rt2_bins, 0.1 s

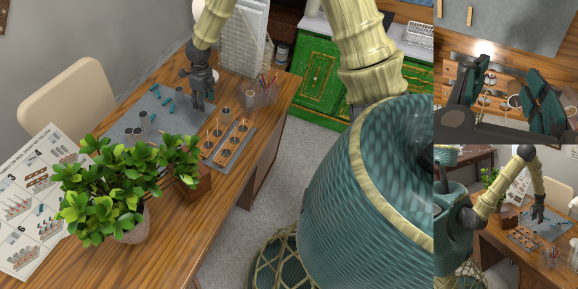R 614 -381 177, -1 -1 -100, -21 -98 1, 58. Base. Camera 296 335 942, 21 -56 -80, -95 -32 -3

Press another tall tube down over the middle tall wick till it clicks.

0 146 135 128 128 128 128 123 128 128 128
